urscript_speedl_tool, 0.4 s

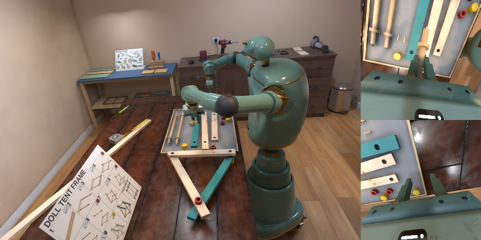R 139 703 1637, 0 100 0, 11 0 99, 48. L 11 663 1180, 9 96 28, 100 -7 -6, 14. Base. Camera 825, -6 48 88, 99 12 0

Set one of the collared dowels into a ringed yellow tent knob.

speedl(in_tool([0.000, 0.000, 0.000, 0.00, 0.00, 0.00]), a=5) # right
rq_move(145) # right
speedl(in_tool([-0.251, 0.064, -0.124, -0.01, -0.47, -0.07]), a=5) # left
rq_move(255) # left
set_base([0.000, 0.000, 0.000])
